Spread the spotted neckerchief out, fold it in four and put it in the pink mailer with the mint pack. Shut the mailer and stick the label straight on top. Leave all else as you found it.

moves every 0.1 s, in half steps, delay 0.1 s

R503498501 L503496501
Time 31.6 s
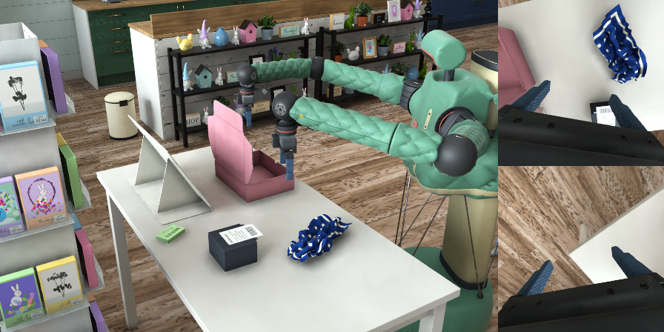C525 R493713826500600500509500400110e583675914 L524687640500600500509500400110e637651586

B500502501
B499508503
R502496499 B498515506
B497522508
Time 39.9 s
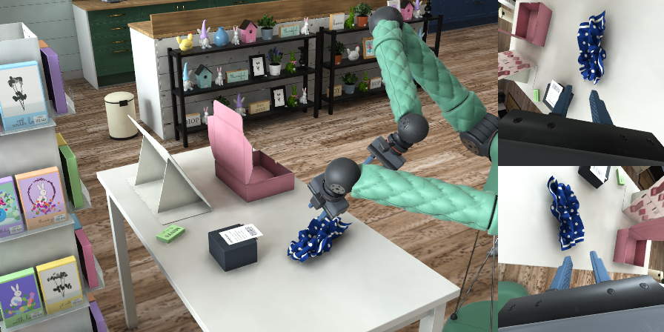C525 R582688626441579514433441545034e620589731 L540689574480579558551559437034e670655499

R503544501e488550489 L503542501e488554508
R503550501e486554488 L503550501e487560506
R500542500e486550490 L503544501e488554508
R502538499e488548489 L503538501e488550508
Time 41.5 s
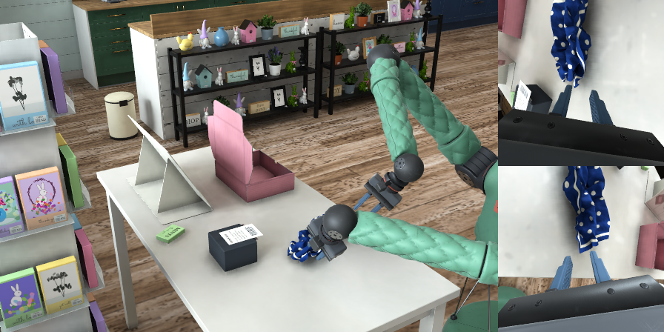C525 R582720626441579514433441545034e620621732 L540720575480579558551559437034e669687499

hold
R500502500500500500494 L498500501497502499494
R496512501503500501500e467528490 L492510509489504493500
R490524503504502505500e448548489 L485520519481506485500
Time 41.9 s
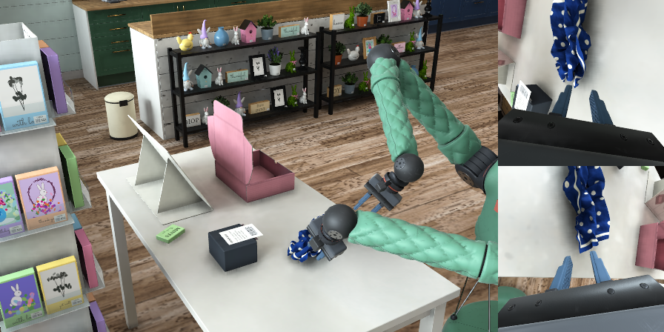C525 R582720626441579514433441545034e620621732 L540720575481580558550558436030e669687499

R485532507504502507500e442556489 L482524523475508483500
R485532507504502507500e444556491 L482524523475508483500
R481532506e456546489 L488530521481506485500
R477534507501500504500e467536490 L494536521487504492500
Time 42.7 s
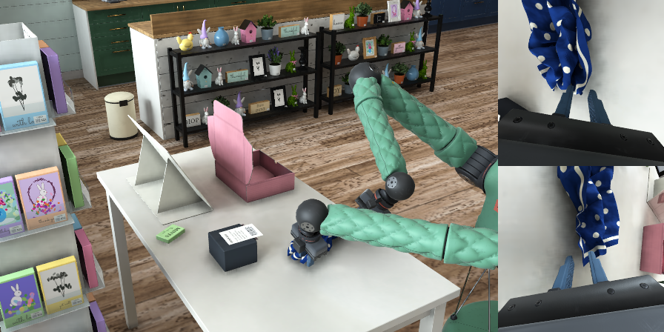C525 R574734628437575518437436543028e604639732 L535734582498592539553534422028e655684516

L504494499500500500500
R504496499
hold
hold
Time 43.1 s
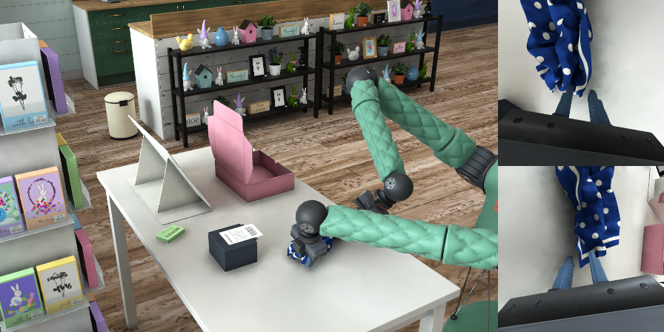C525 R574734628436575518437436543028e603640733 L535734583499592539553534422028e654684516

R501498497
R501498496 L501498497
R501498497
hold
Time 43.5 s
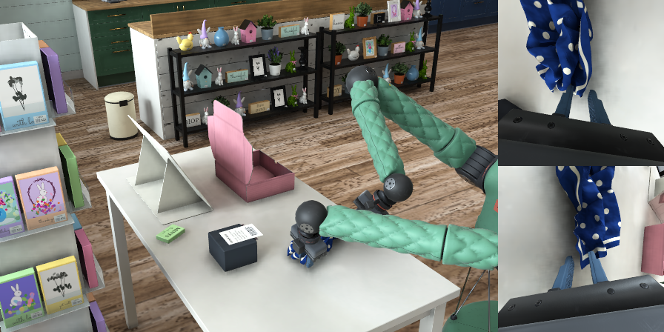C525 R573734628437575518437436543028e603641733 L535734583499592539553534422028e654684516

hold
R502496499502500499472 L504496499500500500472
hold
hold
L502498499
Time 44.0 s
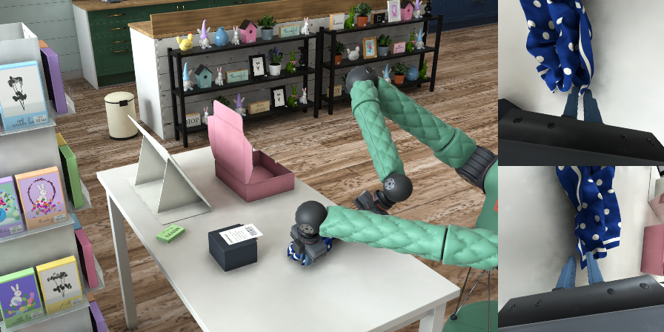C525 R573734628437575519436436543009e603641732 L535734583499592539553534422002e654684516

hold
hold
R504494499 L502494499
R504488499 L502488499
R502482499 L504480499
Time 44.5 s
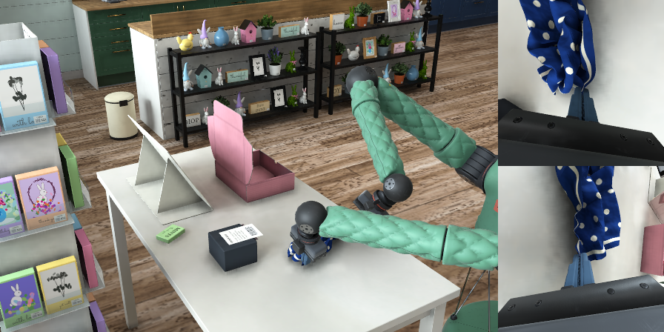C525 R573734628437575519436436543002e603640732 L534734583499592539553534422002e654684517

R502474499 L504474501
R502476499 L502476499
L502488499
hold
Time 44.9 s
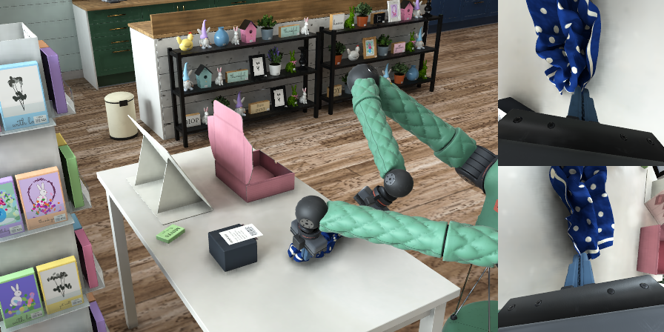C525 R573730628437575519436436543002e604639734 L534730583499592539553534422002e654682517

hold
hold
hold
hold
R504494501 L504494501
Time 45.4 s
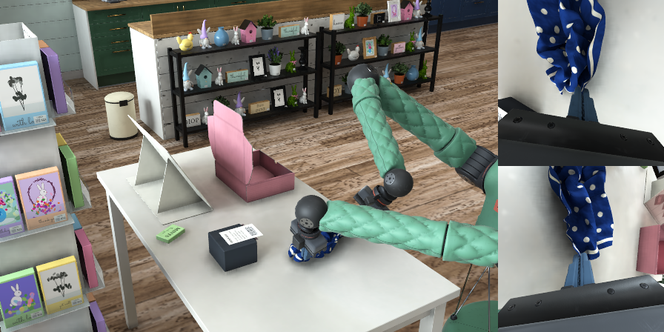C525 R573730628437575519436436543002e604639734 L534730583499592539553534422002e654682517

hold
R504496499
hold
hold
hold
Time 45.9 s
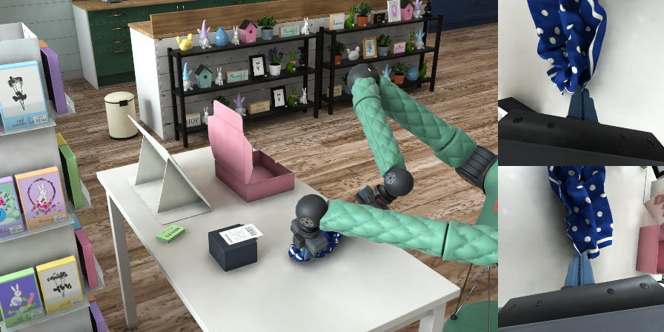C525 R574730628437575519436436543002e604639734 L535730583499592539553534422002e654682517

hold
hold
hold
R502492499 L503492497
R499466496 L502466493500498500500
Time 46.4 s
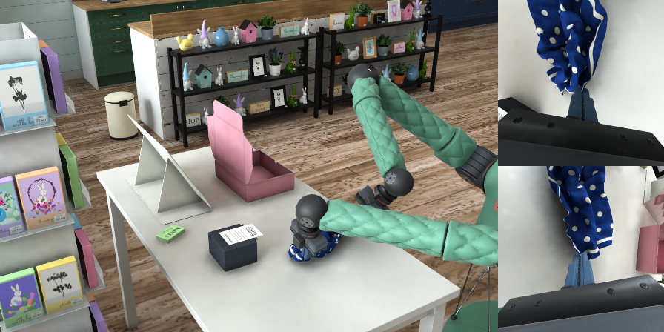C525 R574730628437575519436436543002e604639734 L535730583499592539553534422002e654682517

R494438494498496501500e513488508 L500436487501494502500
R486416488497492499500e518486515 L501414477501488502500
R475402483499488498500e514490517 L498402463501482502500
R465404476499482498500e508494510 L495404451503478501500
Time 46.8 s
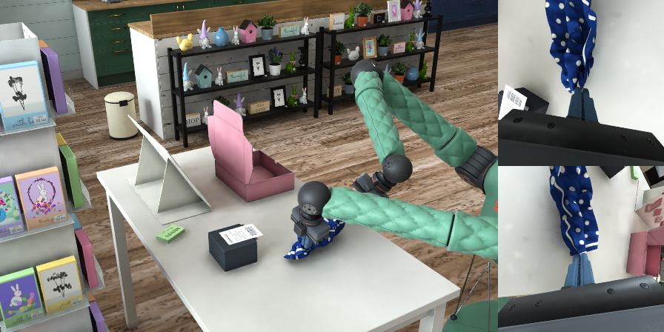C525 R571716626437576515434437541002e608636737 L534716579495592539558535426002e656677517

R454406469497480499500e502498508 L492406442503474501500
R448414464497478499500e496506499 L494414437501470504500
R443416460499474496500e489510493 L494416430501464504500
R439422455499472496500e483514487 L495422428501462504500
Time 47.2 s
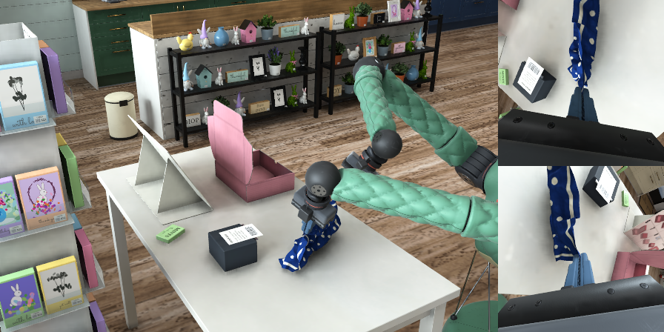C525 R560696619437578505427439530002e610634741 L532696566486591539571537440002e661668516

R434428452499470496500e478516478 L494428424502462506500
R431432449499470496500e476520470 L494432424502460506500
R430436447499470496500e472522461 L495438426501460504500
R427442444499468496500e467526452 L497440427501458504500
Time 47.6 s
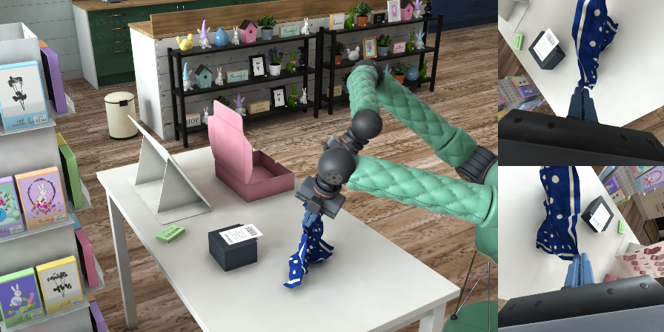C525 R545681608441580491420442514002e608636738 L531681550472590534584540464002e668661513

R426448440499468496500e464528442 L498446429499458504500
R428452439499470496500e463530432 L499452431499460504500
R425454436499470496500e462532422 L497452432500458506500
R426460436501470496500 L497460434500458506500
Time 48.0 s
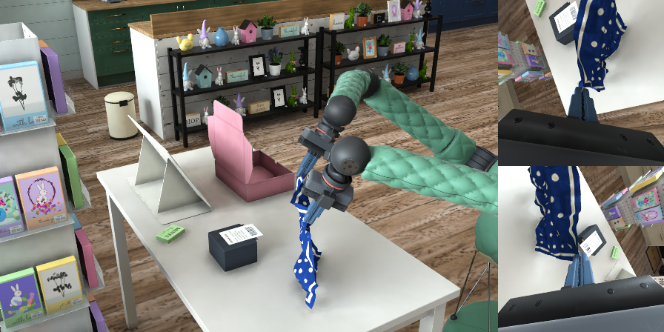C525 R530671597447582479416445497002e602640727 L530671536462589525590542489002e674654512

R426466434501468497500 L499464437499458504500
R424472428501468497500 L499472439499458504500
R427478429501470496500 L497476446497460505500e495486516
R434482433501472497500 L499480452497462505500
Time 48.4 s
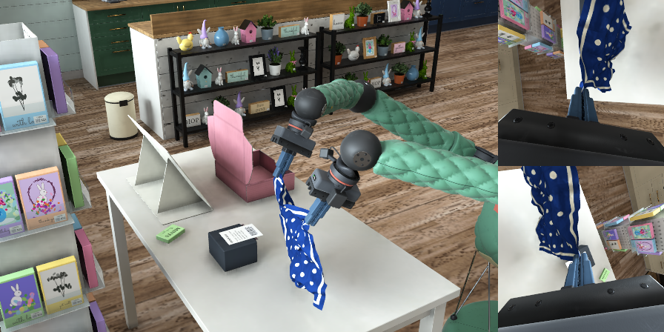C525 R511664580458585467418449474002e596646708 L529664520452587509587546520002e678649512

R443482441501476497500 L500480460499466504500
R455486453501480497500 L502484466499474503500
R468490466500486500500 L500488475499480503500
R482494483500492500500 L500490487
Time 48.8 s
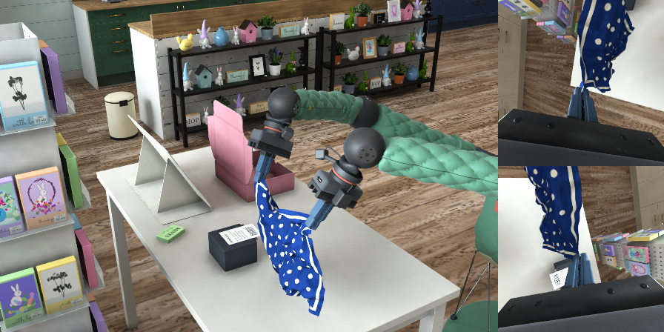C525 R499661567467586461422452460002e594653685 L528661511449586497579548539002e680645514

L502494499498496501500
hold
hold
hold
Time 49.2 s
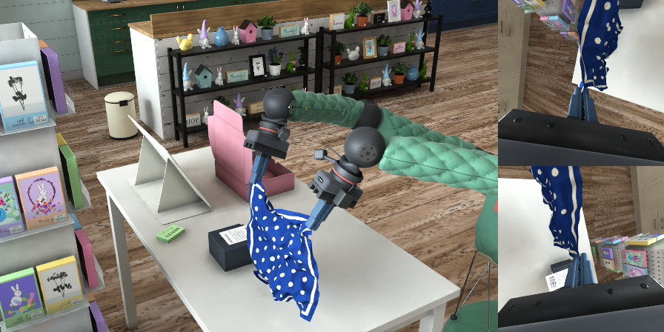C525 R498660566468586460423452458002e594655679 L528660510449586495577549541002e680644514

R503498501
hold
L501498504
hold
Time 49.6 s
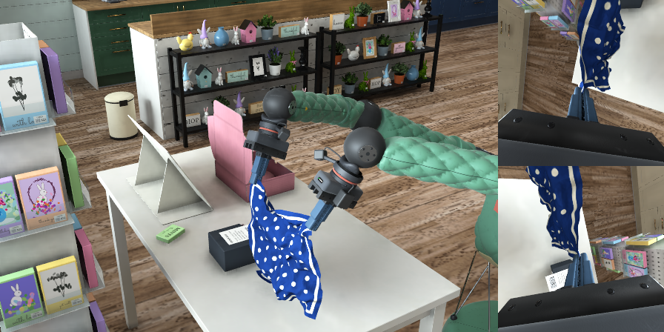C525 R498661565468586461423452458002e594655678 L528661510449586495577548541002e680644514

L501496504
L501496504
hold
hold
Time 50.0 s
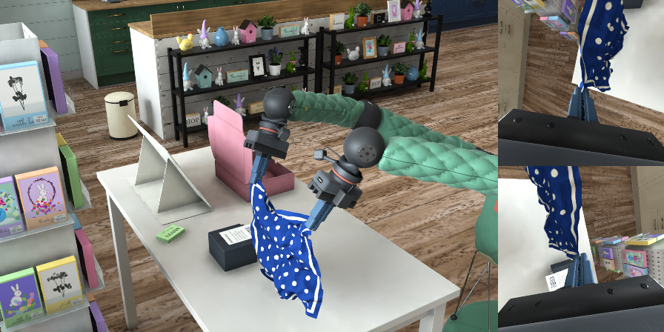C525 R498661566468586461423452458002e594655678 L528661510449586495577548541002e680644514

hold
hold
hold
R531512517 L531512517
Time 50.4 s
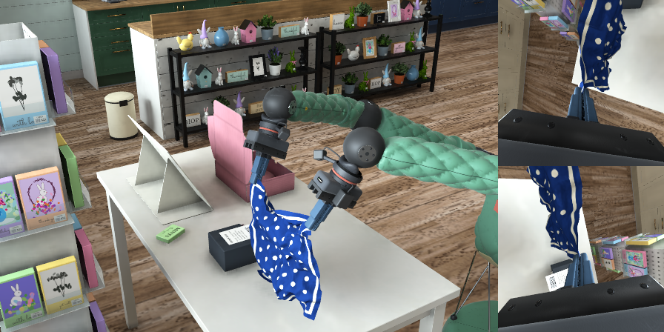C525 R498661566468586461423452458002e594655678 L528661510449586495577548541002e680644514

R562528535 L562528535
R581532549499500503500e487500607 L582530545e563494454
R590532551e493498601 L588532549e562492459
R590532551e496504592 L591532548500500500500e561496461
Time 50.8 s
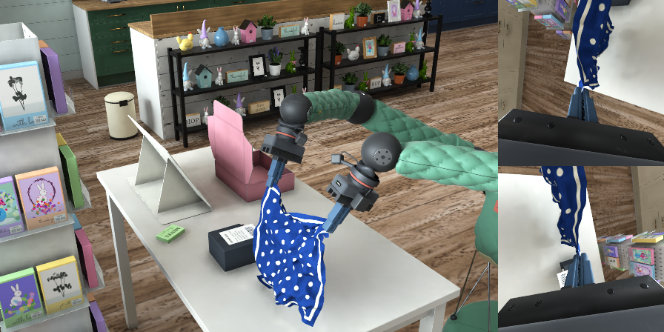C525 R508666571466585461423451459002e593653697 L539666516448585494577549541002e692641507

R592532550499498498500e498506585 L591534548e560498464
R592532550e503506581 L592532550e558498471
R595530553500500500500 L594530551500500500500e558498473
R594534551 L592534550e553502474
